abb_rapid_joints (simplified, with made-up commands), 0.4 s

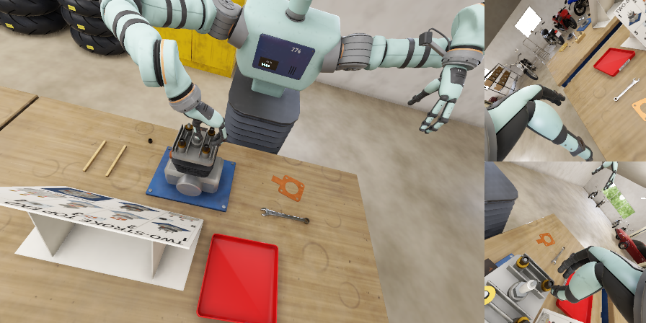R joints 95 69 -72 92 -76 81 107, 515 -161 257, 0 -2 -100, 0 100 -2, 22, tips 13 22 104, 20 57 105, 6 57 105. L joints 137 112 -90 127 -111 100 -167, 391 330 397, 0 0 -100, -100 0 0, 81, tips 13 10 103, 18 -89 104, 3 -90 105. Torso joints 211. Base. Camera 868 -106 665, -60 8 -79, -14 97 20
T_ROB_R: MoveAbsJ [95.1,68.6,-72.0,91.8,-76.1,81.4,106.6], v10, fine, tool0;
T_ROB_R: g_MoveTo 22.3;
T_ROB_R: Set_thumb [12.7,22.0,104.5];
T_ROB_R: Set_index [20.3,57.0,105.3];
T_ROB_R: Set_middle [5.6,56.8,105.1];
T_ROB_L: MoveAbsJ [136.7,112.1,-89.5,127.0,-111.2,100.2,-166.8], v10, fine, tool0;
T_ROB_L: g_MoveTo 80.6;
T_ROB_L: Set_thumb [12.7,10.3,103.3];
T_ROB_L: Set_index [17.8,-89.0,104.3];
T_ROB_L: Set_middle [3.4,-89.5,105.2];
Set_torso [210.9];
Set_base [0.0,0.0,0.0];

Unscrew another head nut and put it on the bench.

T_ROB_R: MoveAbsJ [91.8,67.9,-72.6,92.9,-76.9,77.4,107.1], v80, fine, tool0;
T_ROB_R: Set_thumb [13.1,21.7,104.5];
T_ROB_R: Set_middle [5.6,56.9,105.1];
T_ROB_L: MoveAbsJ [136.6,112.1,-89.6,127.0,-111.2,100.2,-166.9], v10, fine, tool0;
